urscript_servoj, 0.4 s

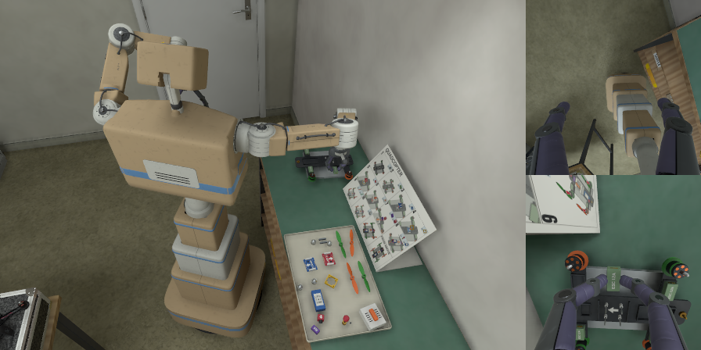R joints 83 70 -106 79 -67 2 -10, 333 -549 74, 0 0 -100, -34 94 0, 15, tips 0 -16 146, 0 16 147. L joints 125 13 -117 100 -65 30 -94, 384 144 279, 0 0 -100, 0 -100 0, 126, tips 0 75 146, 0 -74 147. Torso joints 616. Base. Camera -814 -511 1293, 64 17 -75, 25 -97 -1
servoj([1.4572, 1.2214, -1.8552, 1.3701, -1.1757, 0.0392, -0.1824]) # right
rq_move(225) # right
set_thumb([0.000, -0.016, 0.146]) # right
set_index([0.000, 0.016, 0.147]) # right
servoj([2.1818, 0.2184, -2.0455, 1.7515, -1.1406, 0.5201, -1.6371]) # left
rq_move(0) # left
set_thumb([0.000, 0.075, 0.146]) # left
set_index([0.000, -0.074, 0.147]) # left
set_torso([0.616])
set_base([0.000, 0.000, 0.0000])

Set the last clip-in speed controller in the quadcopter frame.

servoj([1.4354, 0.9913, -1.9201, 0.8115, -1.1640, 0.2543, -0.4301]) # right
rq_move(254) # right
set_thumb([0.000, -0.004, 0.142]) # right
set_index([0.000, 0.000, 0.140]) # right
servoj([2.1825, 0.2195, -2.0443, 1.7545, -1.1408, 0.5200, -1.6351]) # left
set_base([0.000, 0.000, 0.0005])
